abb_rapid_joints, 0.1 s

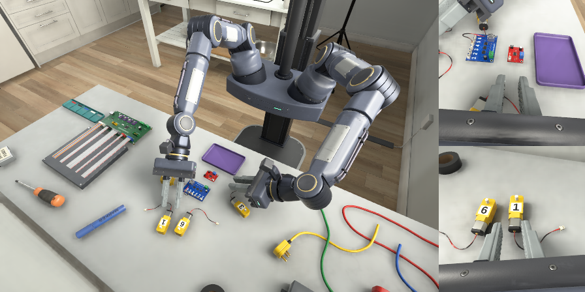R joints -13 69 -8 54 35 7 128, 800 -19 33, 76 33 -56, 41 -91 0, 26. L joints 16 67 19 48 22 72 75, 654 105 39, 1 -85 -53, -100 -2 0, 18. Torso joints 425. Camera 989 257 610, -57 -35 -74, -52 85 -1
T_ROB_R: MoveAbsJ [-13.2,69.3,-8.4,54.5,34.8,7.3,127.6], vmax, fine, tool0;
T_ROB_R: g_MoveTo 25.7;
T_ROB_L: MoveAbsJ [16.3,66.8,19.0,47.7,21.5,72.5,75.4], vmax, fine, tool0;
T_ROB_L: g_MoveTo 17.6;
Set_torso [425.5];

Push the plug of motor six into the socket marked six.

T_ROB_R: MoveAbsJ [-20.8,65.8,-18.6,60.3,36.3,11.8,134.8], vmax, fine, tool0;
